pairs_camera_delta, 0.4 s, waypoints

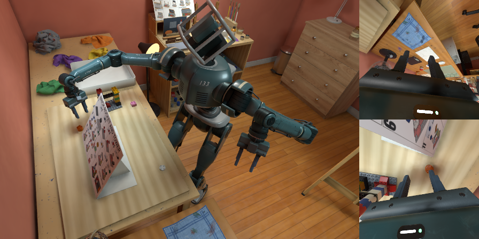R -543 -34 1275, 8 78 62, -57 55 -61, 50. L 256 183 912, -27 91 31, 89 36 -26, 50. Base. Camera 1037, 7 -70 -71

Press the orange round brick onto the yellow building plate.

R: position x=-31 y=+52 z=+16 rotation rx=-1.0 ry=-2.5 rz=-4.6 | L: position x=+0 y=+0 z=+0 | base forward=+0 left=+0 turn_left=+0.0
